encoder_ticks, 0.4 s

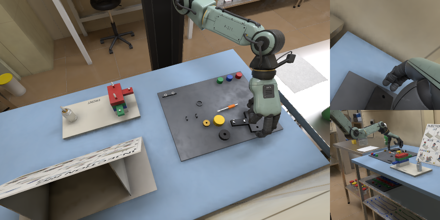R joints -49 30 66 -21 -65 36, 572 487 38, 0 -1 -100, 96 28 0, 99, tips 19 -3 149, 31 115 150, 8 115 150, -13 48 80. Torso joints 751. Base. Camera 936 246 600, -51 -14 -85, -20 98 -4
1491,2387,2796,1806,1307,2462,99,19,-3,149,31,115,150,8,115,150,-13,48,80,751,0,0,2048

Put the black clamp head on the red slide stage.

1491,2387,2774,1801,1331,2472,98,19,-2,149,31,113,150,8,113,150,-13,48,80,751,0,0,2048
